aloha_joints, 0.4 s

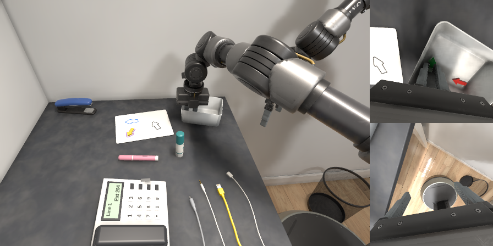R joints 130 -10 -131 103 -35 29 -157, 457 13 61, 0 0 -100, 0 -100 0, 110. L joints 104 5 -131 50 -65 34 -83, 693 194 19, 5 -1 -100, -66 -75 -3, 18. Torso joints 564. Camera 287 687 545, 49 -57 -66, -73 -68 4
[1.822, 0.088, -2.285, 0.867, -1.126, 0.594, -1.455, 0.16, 2.266, -0.178, -2.286, 1.802, -0.614, 0.500, -2.742, 1.00, 0.564]

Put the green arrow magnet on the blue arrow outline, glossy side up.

[1.823, 0.098, -2.276, 0.877, -1.121, 0.587, -1.452, 0.00, 2.266, -0.179, -2.286, 1.801, -0.614, 0.500, -2.742, 1.00, 0.564]
